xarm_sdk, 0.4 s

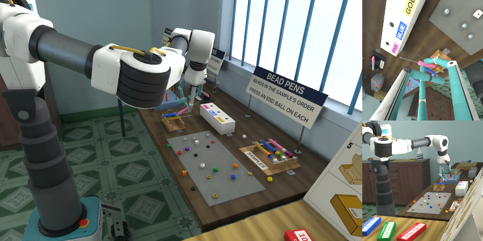R 569 30 78, -4 37 -93, -97 -22 -4, 38, tips 0 53 154, 10 5 199, -10 5 199. Base. Camera 332 -883 506, 19 87 -46, 98 -22 0
arm.set_servo_cartesian([569.4, 29.7, 77.7, -177.2, 21.8, -76.1])
arm.set_gripper_position(183)
arm.move_thumb(0.0, 53.4, 154.0)
arm.move_index(10.1, 4.8, 198.6)
arm.move_middle(-9.9, 4.8, 198.5)
base.move(0.0, 0.0, 0.0)

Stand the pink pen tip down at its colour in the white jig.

arm.set_servo_cartesian([595.1, 45.0, 92.6, -159.0, 15.6, -75.0])
arm.set_gripper_position(111)
arm.move_thumb(0.0, 53.3, 154.6)
arm.move_index(5.9, 4.0, 197.5)
arm.move_middle(-5.9, 4.0, 197.5)
